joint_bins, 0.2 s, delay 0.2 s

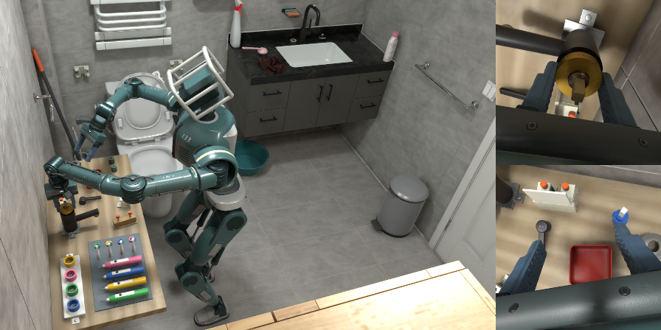R joints 78 53 -71 117 -114 71 38, 515 -158 176, 55 27 -79, 44 -90 0, 78. L joints 92 9 -90 47 91 -93 -48, 603 89 125, -2 0 -100, 100 7 -2, 46. Torso joints 407. Base. Camera 467 1479 1492, -30 -70 -65, -94 33 9

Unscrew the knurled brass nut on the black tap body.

128 128 128 128 128 128 128 181 127 128 132 127 125 126 213 85 128 128 128 128
